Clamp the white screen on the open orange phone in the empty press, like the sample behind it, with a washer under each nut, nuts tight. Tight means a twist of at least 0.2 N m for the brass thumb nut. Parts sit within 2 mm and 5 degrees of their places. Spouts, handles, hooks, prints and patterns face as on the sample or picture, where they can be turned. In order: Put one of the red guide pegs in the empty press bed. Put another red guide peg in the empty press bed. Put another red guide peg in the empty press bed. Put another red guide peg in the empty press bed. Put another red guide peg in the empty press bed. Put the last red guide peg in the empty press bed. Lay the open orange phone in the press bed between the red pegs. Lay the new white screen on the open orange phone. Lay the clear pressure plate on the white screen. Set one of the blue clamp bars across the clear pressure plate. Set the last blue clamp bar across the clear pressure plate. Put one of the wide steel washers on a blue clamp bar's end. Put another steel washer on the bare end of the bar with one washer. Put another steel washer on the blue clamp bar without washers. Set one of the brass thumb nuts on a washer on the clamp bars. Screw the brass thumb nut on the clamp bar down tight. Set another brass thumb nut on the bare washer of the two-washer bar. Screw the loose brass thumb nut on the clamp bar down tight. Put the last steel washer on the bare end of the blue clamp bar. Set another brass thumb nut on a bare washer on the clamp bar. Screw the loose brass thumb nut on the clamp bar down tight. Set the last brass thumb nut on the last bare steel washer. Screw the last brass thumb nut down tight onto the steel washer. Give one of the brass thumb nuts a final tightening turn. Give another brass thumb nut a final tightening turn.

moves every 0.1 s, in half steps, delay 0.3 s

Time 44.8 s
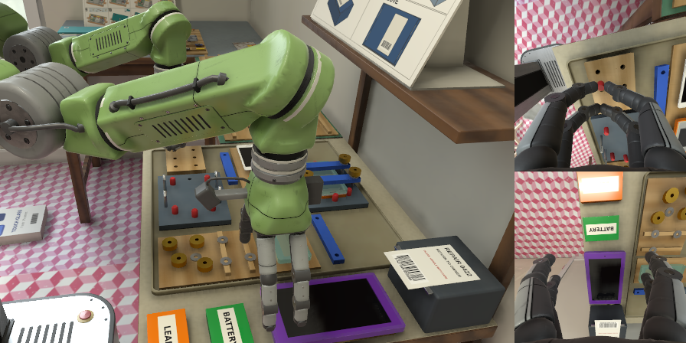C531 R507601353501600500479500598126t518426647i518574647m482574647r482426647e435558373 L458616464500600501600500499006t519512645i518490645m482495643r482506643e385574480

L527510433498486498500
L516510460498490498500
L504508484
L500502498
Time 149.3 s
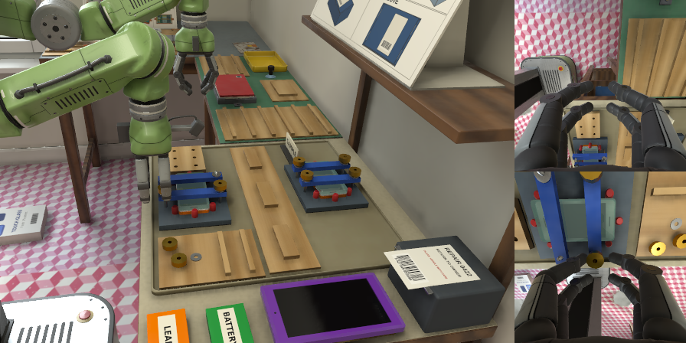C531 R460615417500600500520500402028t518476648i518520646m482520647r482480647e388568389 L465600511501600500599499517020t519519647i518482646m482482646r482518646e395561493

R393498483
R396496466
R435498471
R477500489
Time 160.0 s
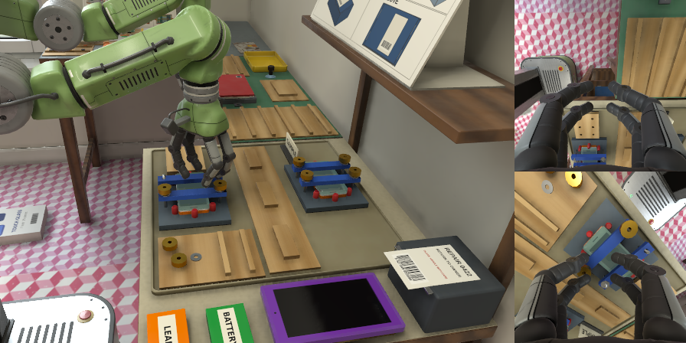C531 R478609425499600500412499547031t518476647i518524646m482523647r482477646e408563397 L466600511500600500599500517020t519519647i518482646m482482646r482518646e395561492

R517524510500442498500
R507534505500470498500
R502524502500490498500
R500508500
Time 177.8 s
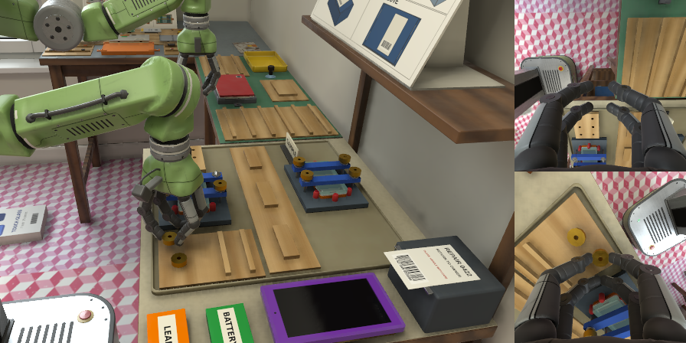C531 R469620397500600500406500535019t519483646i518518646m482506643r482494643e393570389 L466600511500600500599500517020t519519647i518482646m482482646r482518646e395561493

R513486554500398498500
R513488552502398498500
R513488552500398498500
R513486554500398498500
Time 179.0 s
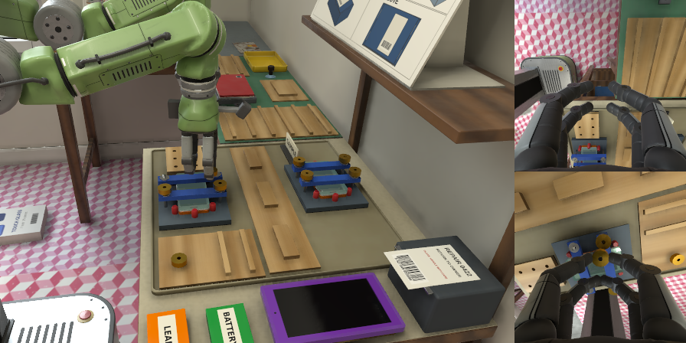C531 R478608429501600501517500401019t519483646i518518646m482506643r482494643e407555398 L466600511500600500599500517020t519519647i518482646m482482646r482518646e395561492

R501504510502480500500
hold
R498496498
R498498498500500498500
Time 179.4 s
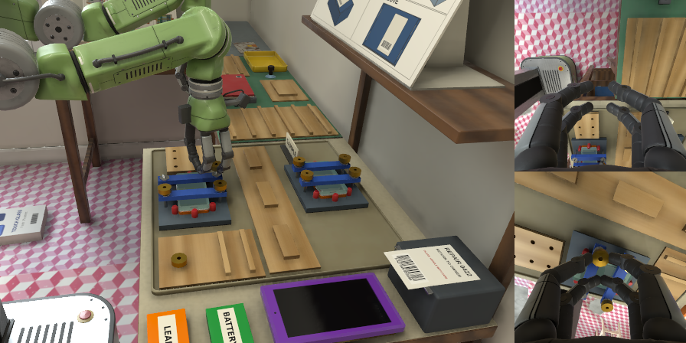C531 R479612436501600501557500418019t519483646i518518646m482506643r482494643e410555400 L466601511500600500599500517020t519519647i518482646m482482646r482518646e395561492

hold
hold
hold
R498500498
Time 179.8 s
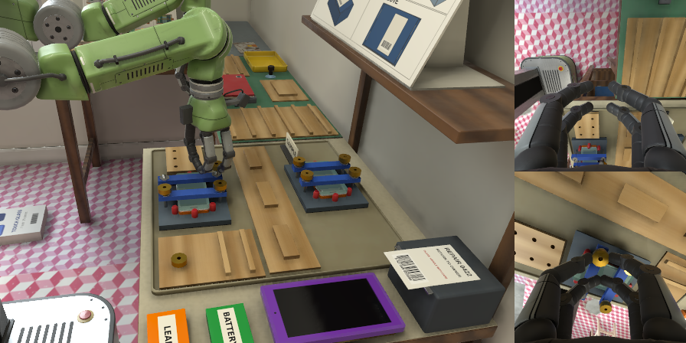C531 R480612436501600501559500419019t519483646i518518646m482506643r482494643e410555401 L466600511500600500599500517020t519519647i518482646m482482646r482518646e395561492

R498502498e502512500 Le502498500
R498504498e502518500 Le502496500
R498506500
R498506500
hold
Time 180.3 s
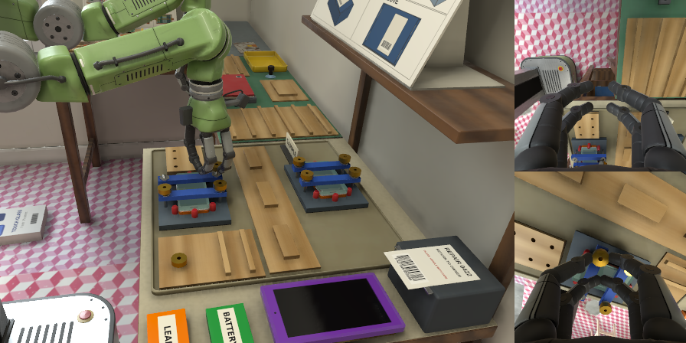C531 R480613436502600501559500419019t519483646i518518646m482506643r482494643e410557400 L466601511500600500599500517020t519519647i518482646m482482646r482518646e394561492

hold
hold
R498500502500510500500
R496500501500524500500
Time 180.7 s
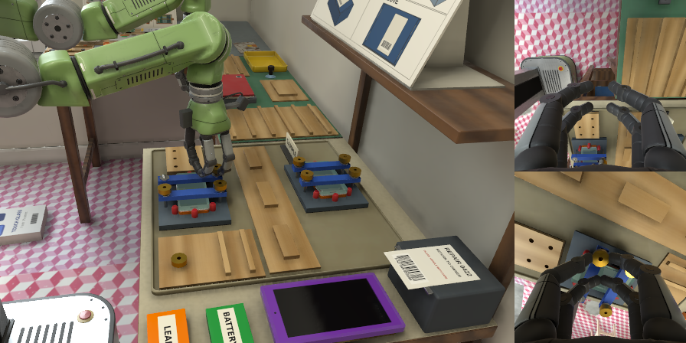C531 R480614436502600501559500419019t519483646i518518646m482506643r482494643e410558401 L466600511500600500599500517020t519519647i518482646m482482646r482518646e394560492

R495498505500544500500
R495500507500556500500
R495500507500550500500
R495500503500534500500t500510496i500484494m500494497r500506497
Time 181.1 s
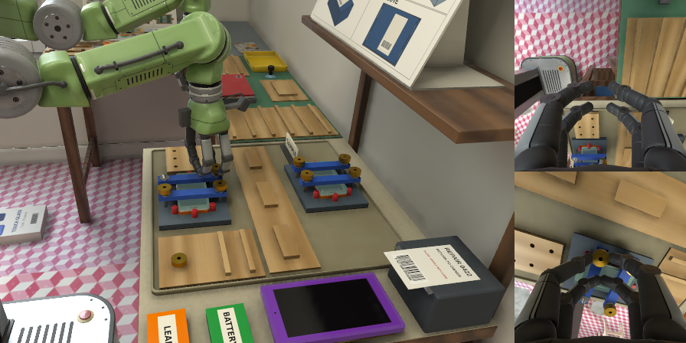C531 R479614436502600501550500413019t519483646i518518646m482506643r482494643e410558401 L466600511500600500599500517020t519519647i518482646m482482646r482518646e394560492

R496498499500518502500t500503499i500495498m500498499r500502499
R494498497499506504500t500499500i500501500m500501500r500499500
R491498495t500499500m500501500r500499500
R487498494t500499500i500502500m500502500r500498500
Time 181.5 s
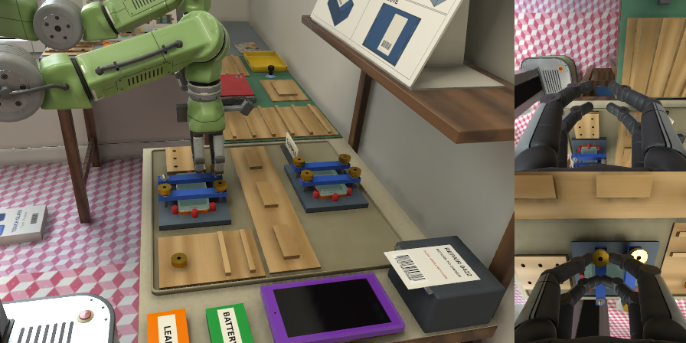C531 R479614438502600501521500402019t519483646i518518646m482506643r482494643e410560401 L466601511500600500599500517020t519519647i518482646m482482646r482518646e394560492

R480498495t500499500i500502500m500502500r500498500
R476498495
R476500495i500499500m500503501r500497501
R478500495m500507502r500493502
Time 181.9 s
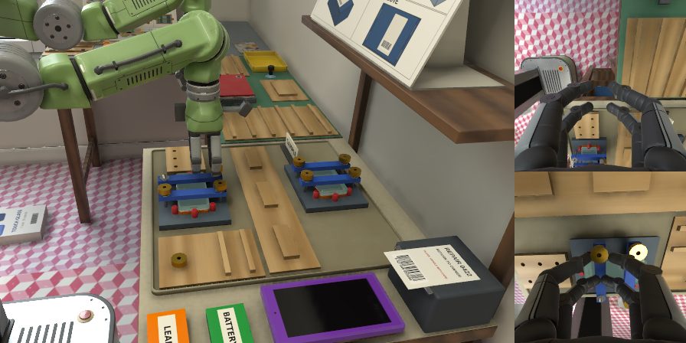C531 R477613437500600500520500402023t519481647i518520646m482508643r482492643e409560401 L466601511500600500599500517020t519519647i518482646m482482646r482518646e394560492

Rm500508503r500492503
Rm500507502r500492502
Rm500505502
R498498498m500503501r500497501
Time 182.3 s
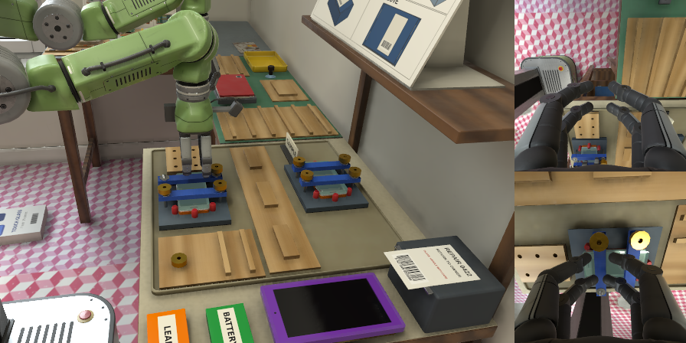C531 R473614436500600500520500402024t519480647i518520646m482513644r482487644e406560399 L466600511500600500599500517020t519519647i518482646m482482646r482518646e394560492

hold
Rm500501500
Rm500501500
hold
hold
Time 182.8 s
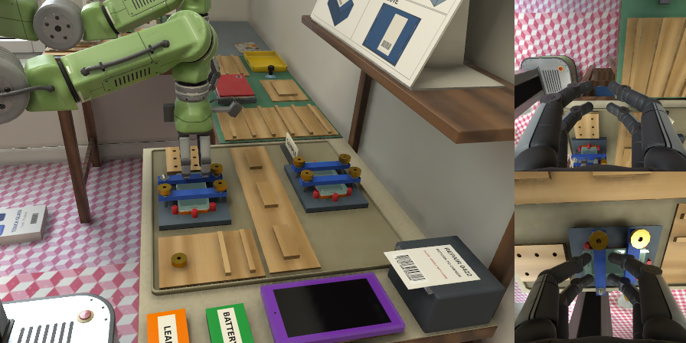C531 R473613436500600500520500402023t519480647i518520646m482519647r482481647e405560399 L466601511500600500599500517020t519519647i518482646m482482646r482518646e394560492

R543500496
R585500495
R605500514
R588500532t500505498
R520496533t500502499r500501500
R439498516500500498500r500503499
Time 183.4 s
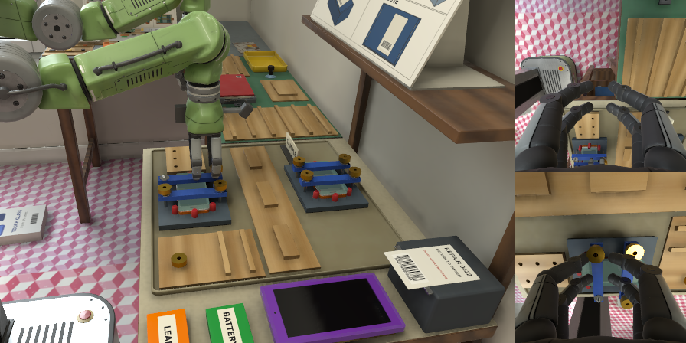C531 R480613436500600500520500402028t518475648i518519646m482520647r482481647e412559402 L466600511501600500599499517020t519519647i518482646m482482646r482518646e394561492

R395498486
R402498464
R477498465
R557502482
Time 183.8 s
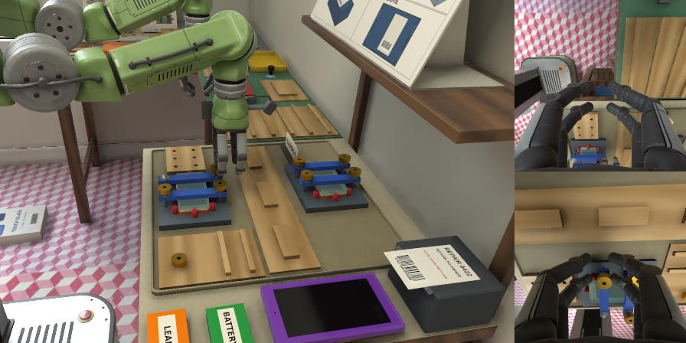C531 R487614441500600500520500402023t518480646i518519646m482525648r482480647e418558405 L467601511500600500599500517020t519519647i518482646m482482646r482518646e394560492

R601504514
R594504533
R520500533r500501500
R437498516
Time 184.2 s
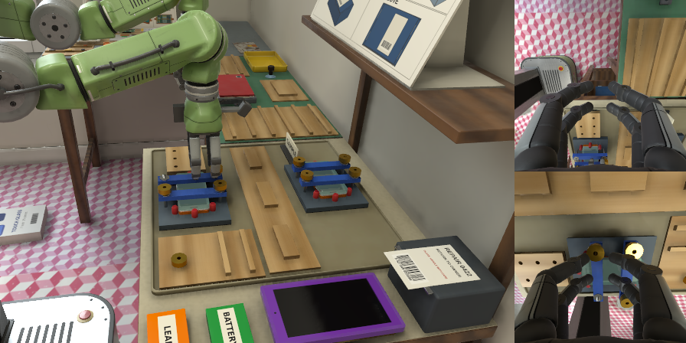C531 R480613436500600501520501402029t518475647i518520647m482520647r482480646e412559402 L465600511501600500599499517020t519519647i518482646m482482646r482518646e394560492

R393496483
R400496462
R477498465
R559502482
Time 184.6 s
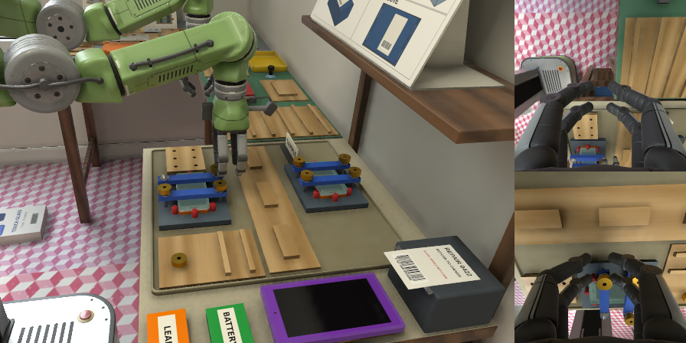C531 R487614441500600500520500402024t518480646i518520646m482526648r482480647e417558405 L467601511500600500599500517020t519519647i518482646m482482646r482518646e394560492

R603504514
R596504533
R522500533
R439498516
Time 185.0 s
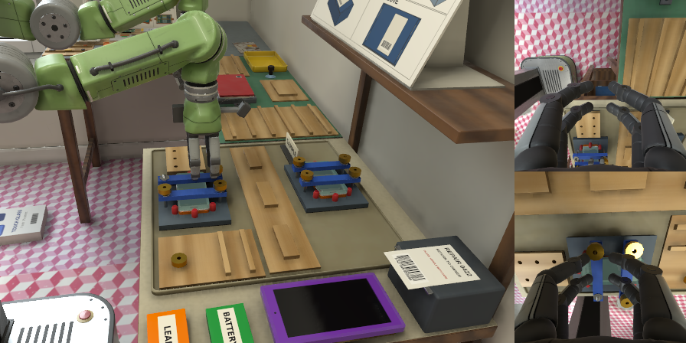C531 R479613436500600501520501402029t518475647i518520646m482520647r482480647e412560401 L465600511501600500599499517020t519519647i518482646m482482646r482518646e394560492

R393496485
R400496464
R477498465
R559502482
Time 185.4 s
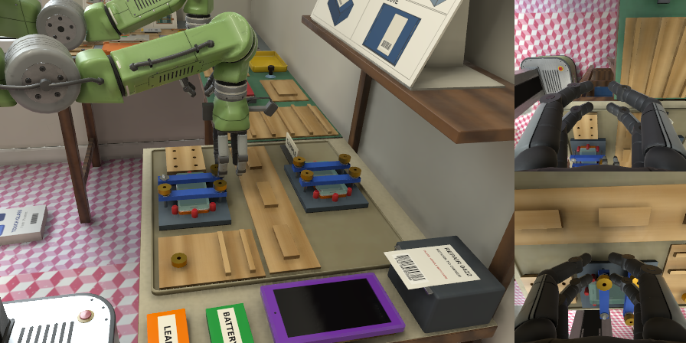C531 R487614441500600500520500402024t518480646i518520646m482525648r482480647e418558405 L467601511500600500599500517020t519519647i518482646m482482646r482518646e394560492

R603504514
R596504533
R520500533
R437496516
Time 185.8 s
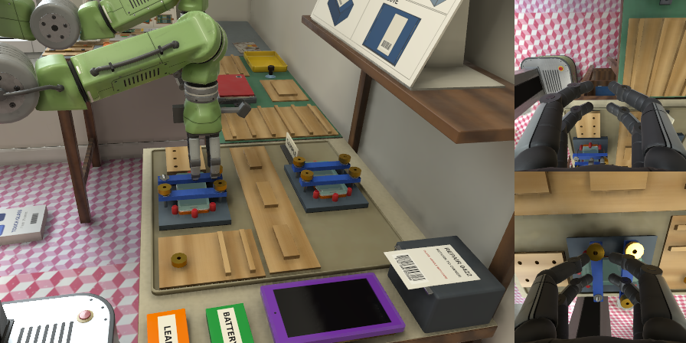C531 R480614436500600501520501402029t518475647i518520647m482520647r482480647e412560402 L465600511501600500599499517020t519519647i518482646m482482646r482518646e394560492

R391496483
R400496462
R477500465
R561502484
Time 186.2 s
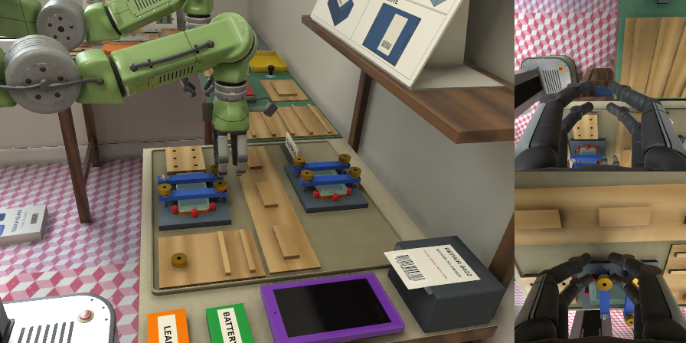C531 R484614441500600500520500402024t518480646i518520646m482525648r482480647e412560403 L467601511500600500599500517020t519519647i518482646m482482646r482518646e394560492

R605504514
R596502533
R520498533
R437496516
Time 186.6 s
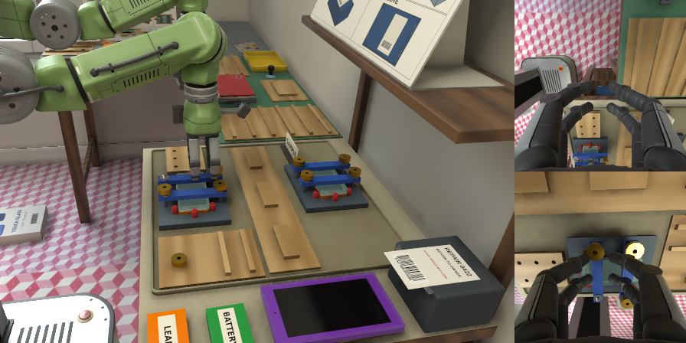C531 R479614436500600501520501402028t518475647i518520646m482520647r482480647e412560401 L465600511501600500599499517020t519519647i518482646m482482646r482518646e394560492

R393496483
R402496462
R477500465
R559504482
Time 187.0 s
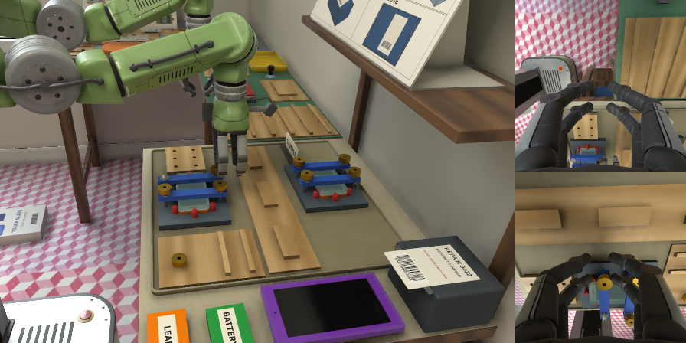C531 R487615441500600500520500402024t518480646i518520646m482526648r482480647e418559405 L467601511500600500599500517020t519519647i518482646m482482646r482518646e394560492

R603504514
R596502533
R520498533
R437496516
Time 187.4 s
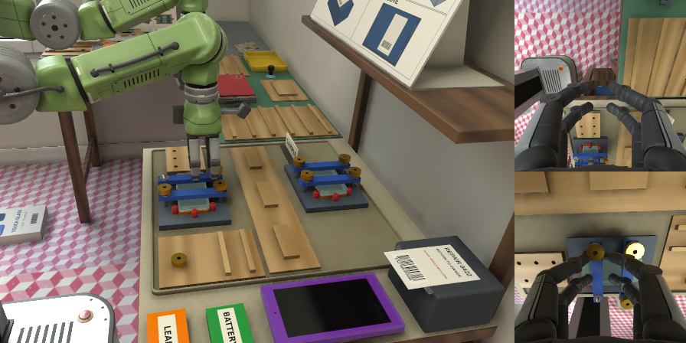C531 R479614436500600501520501402029t518475647i518520646m482520647r482480647e412560401 L465600511501600500599499517020t519519647i518482646m482482646r482518646e394560492

R393496485
R402496464
R479500465
R559504482
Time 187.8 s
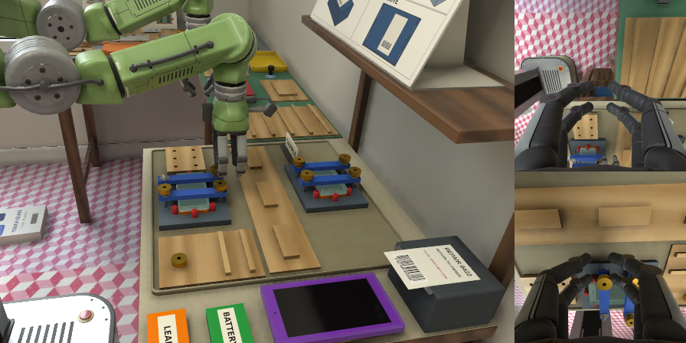C531 R487615441500600500520500402024t518480646i518520646m482526648r482480647e417559405 L467601511500600500599500517020t519519647i518482646m482482646r482518646e394560492

R603504514
R594502533
R520498531
R437496516
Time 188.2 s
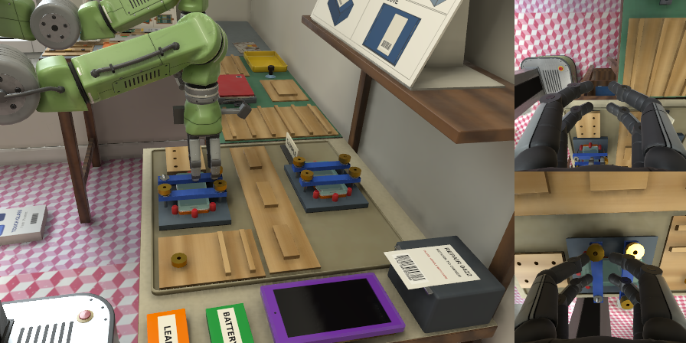C531 R480614436500600501520501402029t518475647i518520647m482520647r482480647e412560402 L465600511501600500599499517020t519519647i518482646m482482646r482518646e394560492

R393496485
R394496465
R433500471
R478502487
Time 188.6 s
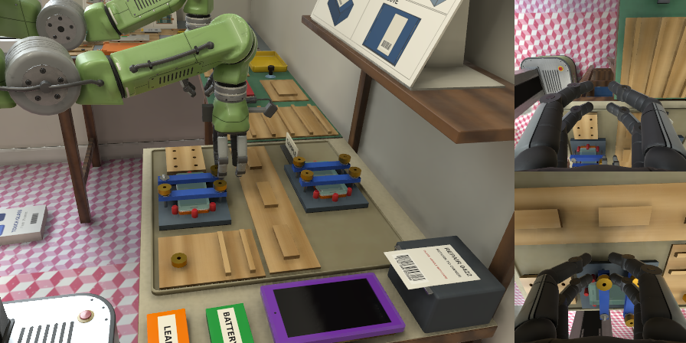C531 R487615441500600500520500402024t518480646i518520646m482526648r482480647e418559405 L467601511500600500599500517020t519519647i518482646m482482646r482518646e394560492

hold
R502502500
R504500499
R539498495
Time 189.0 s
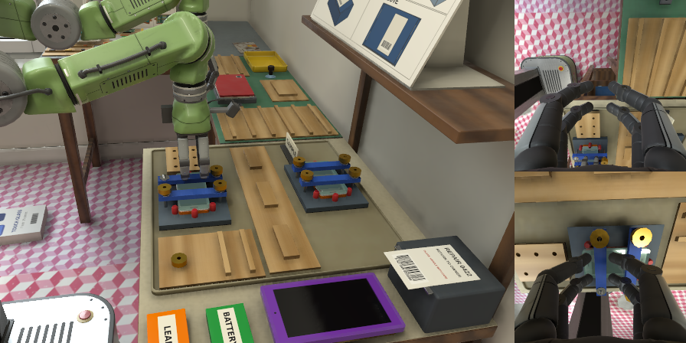C531 R472614436501600500520500402024t518480646i518520647m482520647r482480647e405562399 L465600511501600500599499517020t519519647i518482646m482482646r482518646e394560492

R579498497
R601498516
R591498530
R521498527
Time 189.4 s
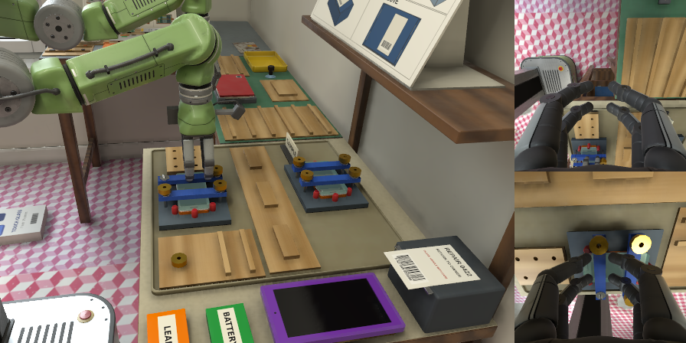C531 R476615436500600500520500402023t518480646i518520646m482520647r482480647e408561400 L466600511500600500599500517020t519519647i518482646m482482646r482518646e394560492

R440498510
R395498484
R402496466m500495499
R478498471
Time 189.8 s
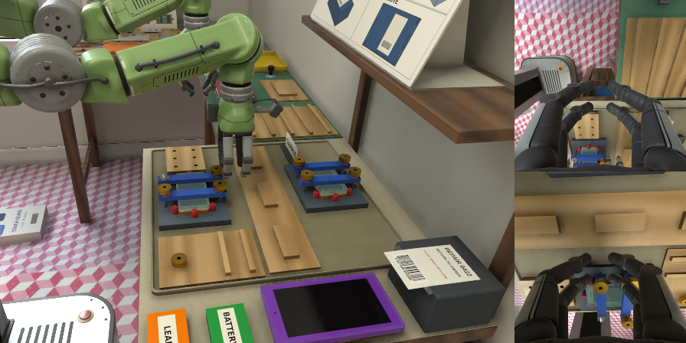C531 R491615441499600500520500402024t518480646i518520646m482520647r482479647e422558406 L467601511500600500599500517020t519519647i518482646m482482646r482518646e394561492

R558502490m500499500
R603502516
R595502531
R519498527
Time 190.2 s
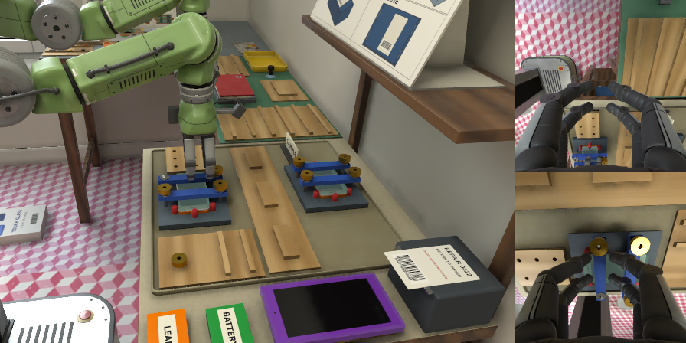C531 R476614436501600500520500402024t518480646i518520647m482520647r482480647e408561400 L465600511501600500599499517020t519519647i518482646m482482646r482518646e394560492

R438496510
R394496481
R396496466
R435498473
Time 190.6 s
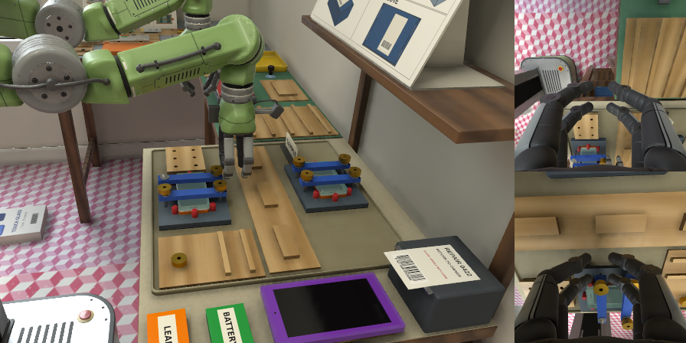C531 R491615441499600500520500402024t518480646i518520646m482520647r482480647e422558406 L467601512500600500599500517020t519519647i518482646m482482646r482518646e394561492

R477502491
hold
R502502500
R499496496t500497500i500503500m500503500r500497500
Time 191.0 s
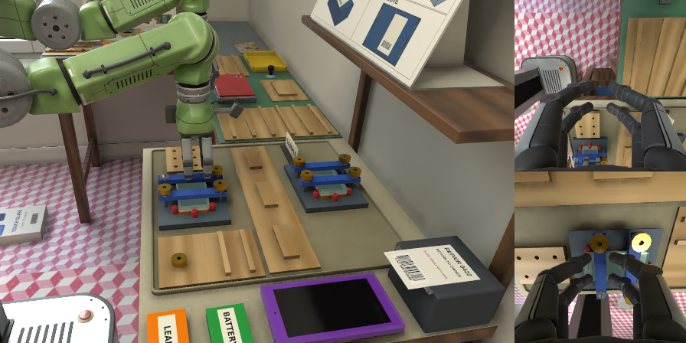C531 R473614436501600500520500402024t518480646i518520647m482520647r482480647e405562399 L465600511501600500599499517020t519519647i518482646m482482646r482518646e394560492

R494488485500508500500t500496500i500504500m500504500r500496500
R494484469500522500500
R494488439500544500500
R496492413500564500500
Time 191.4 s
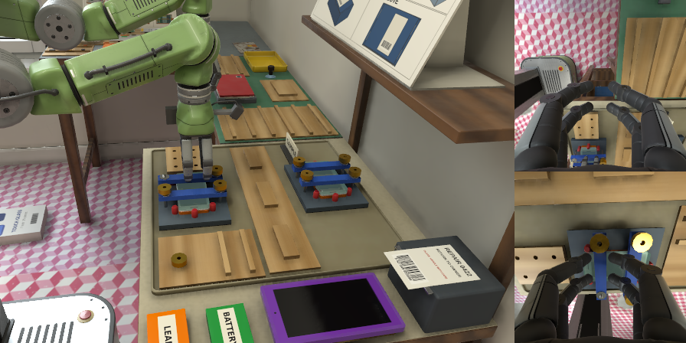C531 R473615436500600500520500402026t518479646i518521646m482521647r482479647e405561399 L466601511500600500599500517020t519519647i518482646m482482646r482518646e394560492

R494496394500576502500
R493496388500580502500
R493496388498582500500
R493500390498582500500
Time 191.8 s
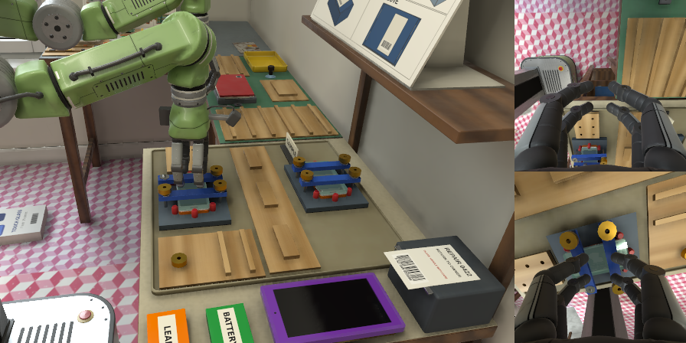C531 R472612422500600500485500401031t518476646i518524647m482524647r482476647e400562394 L466601511500600500599500517020t519519647i518482646m482482646r482518646e394560492

R492516392498580502500
R493534400498572502500
R496542429498550500500
R497536459498528500500
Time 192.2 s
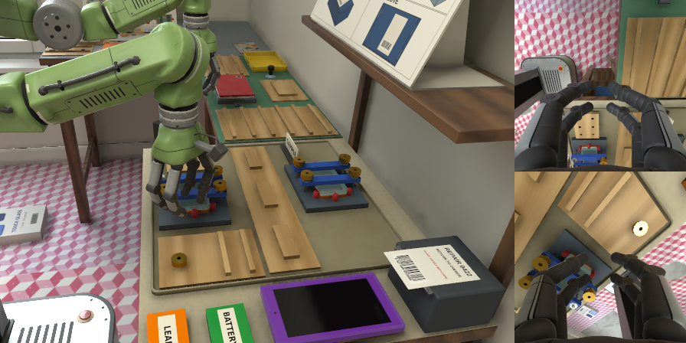C531 R471612402500600501439501421031t518476646i518524647m482524647r482476647e396564390 L466600511500600500599500517020t519519647i518482646m482482646r482518646e394560492

R498522486498512500500
hold
hold
hold
